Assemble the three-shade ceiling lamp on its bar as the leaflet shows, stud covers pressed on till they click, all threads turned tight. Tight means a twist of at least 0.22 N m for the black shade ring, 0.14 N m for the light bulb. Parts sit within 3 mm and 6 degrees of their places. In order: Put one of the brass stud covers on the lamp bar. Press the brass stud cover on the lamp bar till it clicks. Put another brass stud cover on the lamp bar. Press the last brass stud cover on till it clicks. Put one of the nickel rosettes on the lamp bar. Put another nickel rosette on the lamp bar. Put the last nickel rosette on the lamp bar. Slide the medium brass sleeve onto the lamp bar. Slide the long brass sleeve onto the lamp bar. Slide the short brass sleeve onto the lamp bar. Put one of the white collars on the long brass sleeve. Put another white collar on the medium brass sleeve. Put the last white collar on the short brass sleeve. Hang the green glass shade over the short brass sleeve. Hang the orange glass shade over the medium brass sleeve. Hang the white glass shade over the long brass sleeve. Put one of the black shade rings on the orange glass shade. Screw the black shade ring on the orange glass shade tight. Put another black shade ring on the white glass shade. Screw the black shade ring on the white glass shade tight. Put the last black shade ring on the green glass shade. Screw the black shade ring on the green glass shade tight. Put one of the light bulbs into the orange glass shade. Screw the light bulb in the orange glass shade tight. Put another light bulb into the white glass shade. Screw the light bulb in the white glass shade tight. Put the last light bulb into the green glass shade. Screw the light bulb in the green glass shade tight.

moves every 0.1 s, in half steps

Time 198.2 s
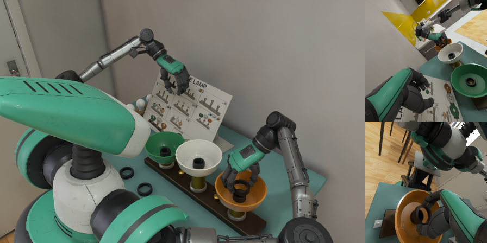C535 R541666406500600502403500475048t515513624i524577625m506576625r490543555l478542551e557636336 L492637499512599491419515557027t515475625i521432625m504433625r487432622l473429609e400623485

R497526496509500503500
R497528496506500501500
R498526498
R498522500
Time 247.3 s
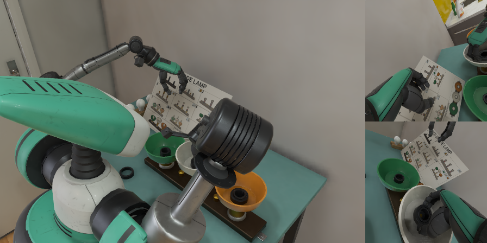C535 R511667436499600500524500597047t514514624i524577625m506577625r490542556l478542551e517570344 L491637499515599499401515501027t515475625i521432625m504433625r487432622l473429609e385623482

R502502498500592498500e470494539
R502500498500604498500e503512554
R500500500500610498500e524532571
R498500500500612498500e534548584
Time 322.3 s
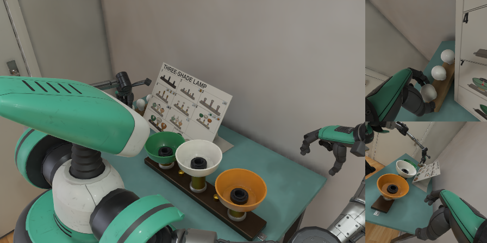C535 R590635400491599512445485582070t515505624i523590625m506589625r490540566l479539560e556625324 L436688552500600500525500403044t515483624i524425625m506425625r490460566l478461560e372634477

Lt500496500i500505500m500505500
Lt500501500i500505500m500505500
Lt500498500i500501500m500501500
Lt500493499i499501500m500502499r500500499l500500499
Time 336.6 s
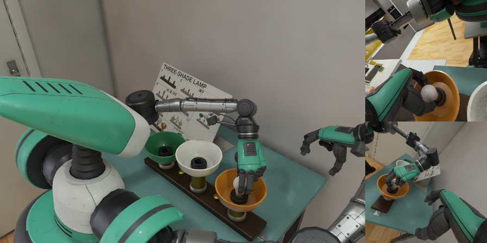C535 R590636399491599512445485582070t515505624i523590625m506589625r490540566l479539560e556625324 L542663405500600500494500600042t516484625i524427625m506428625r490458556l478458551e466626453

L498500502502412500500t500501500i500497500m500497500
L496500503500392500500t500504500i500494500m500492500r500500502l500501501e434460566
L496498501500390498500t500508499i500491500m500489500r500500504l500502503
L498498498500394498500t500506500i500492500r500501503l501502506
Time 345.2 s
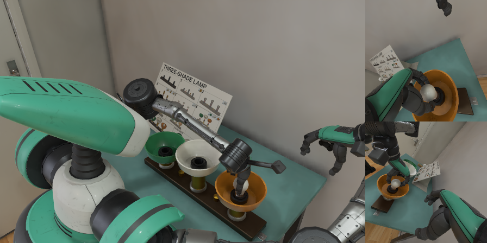C535 R590636400491599512445485582070t515505624i523590625m506589625r490540566l479539560e556625324 L541664406499600500468500405041t515483625i524427625m507426625r490460566l479461560e470609439

Lt500501500i500499500m500505500
Lt500494499i500502499m500503499
Lt501485497i499507499m499506498r500500498l501499498
Lt501479496i499509499m499508497r500500497
L500498498500512500500t501483497i499508499m500507498l501500497
L500498500500552500500t501482496i499509498m500509497r500500497l500500497
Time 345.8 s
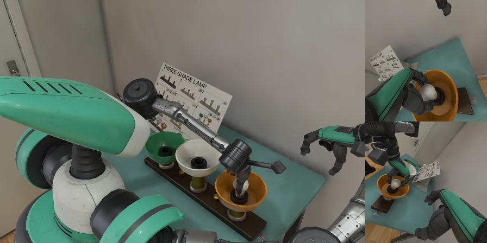C535 R590636399491599512445485582070t515505624i523590625m506589625r490540566l479539560e556625324 L541664406499600500468500405037t515480624i524428626m506429625r490460564l479460558e470609439

L500498500500592500500i499510498r500500497
L500498500500612500500t502482496m500510497r500500497l500500498
L500498500500614500500t502479495i499511498m500511497r500500497l501499498e444516588
L500498500498614500500t502477494i499512497m500512496l501499498
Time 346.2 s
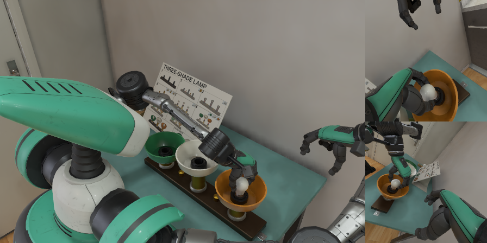C535 R590635400491599512445485582070t515505624i523590625m506589625r490540566l479539560e556625324 L541664406499600501413500451037t515480624i524428625m506429625r490460560l479460554e461611455

L500498498498614500500r500499497l500499498e449538571
L500498498498612500500l500500498
L500498498498610500500l500499498
L500498498498608500500
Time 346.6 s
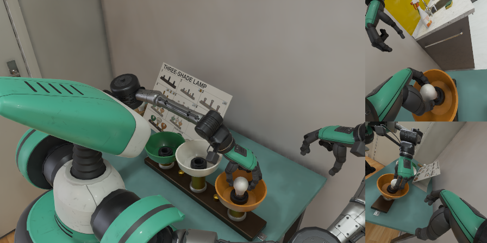C535 R590636400491599512445485582070t515505624i523590625m506589625r490540566l479539560e556625324 L541664405499600501404499527036t515480624i524429625m506429625r490459557l479459552e453620467

L500498498498606500500r499499499l500499499
L500498498500610500500e529554481
L502498498500614500500
L502498498500616500500r500498499
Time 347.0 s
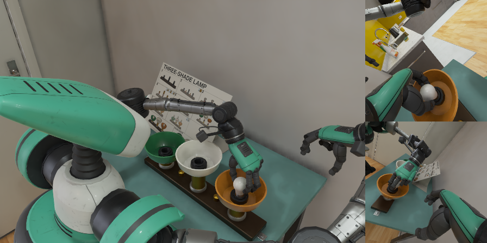C535 R590635400492599512445485582070t515505624i523590625m506589625r490540566l479539560e556625324 L542664405500600501449500586036t516480624i524429625m506429625r490458556l478458551e458631464

L500498498500610500500e564490424
L500496498500576500500
Le518476473
hold
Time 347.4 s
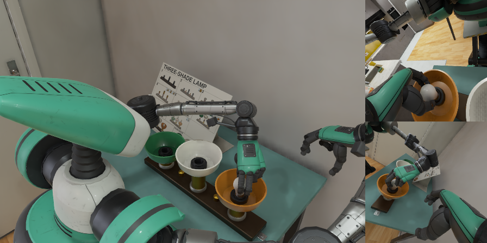C535 R590636400491599512444485582070t515505624i523590625m506589625r490540566l479539560e556625324 L542664405500600499499501600036t516481624i524429625m506430625r490457556l478458551e467630453

L500496500502500500500
hold
Lt499476494m500510497
Lt499480495i499509498m500508497
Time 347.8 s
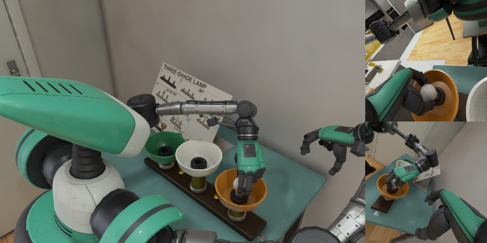C535 R590635400491599512445485582070t515505624i523590625m506589625r490540566l479539560e556625324 L542664405500600500500500600036t516481624i524429625m507430625r490457556l478458551e467630453

Lt500492499i499503499m500503499
L500494500t500501500i500499500m499500500e502488498
Lt500501500i500499500m500499500
L500496500500492500500t500502500i500499500m500499500
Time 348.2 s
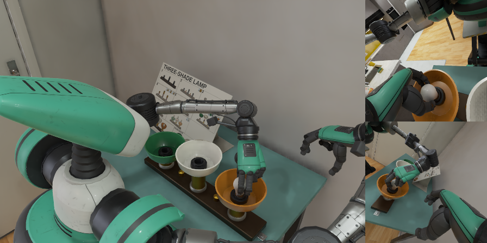C535 R590635400491599512445485582070t515505624i523590625m506589625r490540566l479539560e556625324 L542664405500600500500500600041t516483625i524427625m506428626r490457556l478458551e467628453

L498498500500458500500t500502500i500498500m500498500
L498500502500416500500t500504500i500495500m500494500r500501501l500500501e446482566
L496500503500394500500t500509500i500490500m500489500r500502504l500501503
L496500501500390498500t499506500m500490500
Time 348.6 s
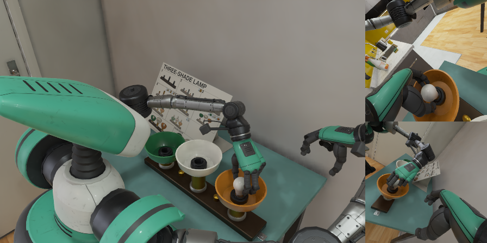C535 R590636400491599512445485582070t515505624i523590625m506589625r490540566l479539560e556625324 L542664406500600501454499589051t516488625i524422625m506422626r490458557l478459552e458625463

L497498496500392498500t499503500i499494500r500502506l501502505e451422524
L497498496500396498500r500500504l500500503
L498500498500400498500r500500504l500500503e478398475
L500500500500402498500r500500502l500500502
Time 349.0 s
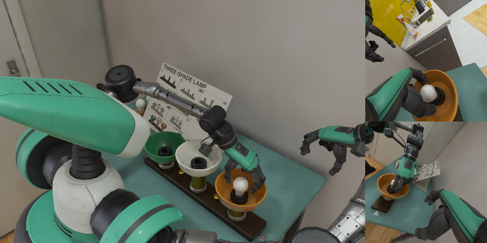C535 R590636399491599512445485582070t515505624i523590625m506589625r490540566l479539560e556625324 L541664405500600500406499535060t515491625i523416625m506416626r490459563l478460557e451608464

L500498500500398498500r500500502
L498500498500392500500r500500502l500500501e524436425
L500500500500388500500l500500501
L500500500500386500500r500501501e558508434
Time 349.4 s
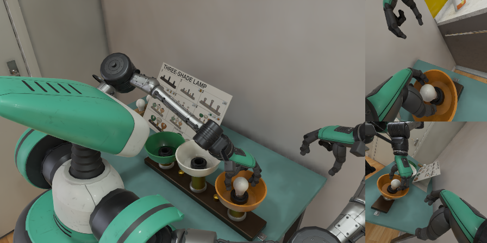C535 R590636400491599512445486582070t515505624i523590625m506589625r490540566l479539560e556625324 L541664405500600499407499463060t515491625i523416625m506416626r490459565l478460558e454594451

L500500500502384500500e573558451
L498502500500384500500e584594454
L496502501500398500500l501501501e568580448
L496502499500438502500
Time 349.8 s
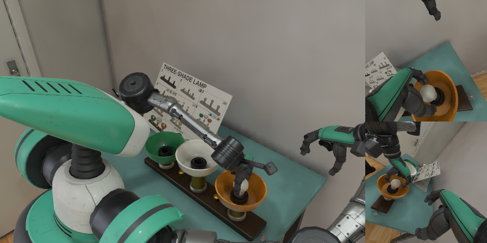C535 R590636400492599512445485582070t515505624i523590625m506589625r490540566l479539560e556625324 L541664406501600499459500409060t515491625i523416625m506416626r490460566l478460559e468608441

hold
L498500498502496502500
hold
L498500500
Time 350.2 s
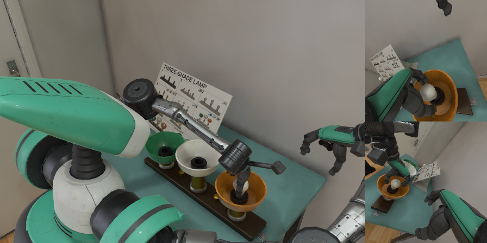C535 R590635400492599512445485582070t515505624i523590625m506589625r490540566l479539560e556625324 L541664405500600501469501405060t515491625i523416625m506416626r490460566l479461560e470609438

Lt500497500i500504500m500504500
Lt500496500i500505500m500505500
Lt500496500i500505500m500505500
Lt500496500i500505500m500505500
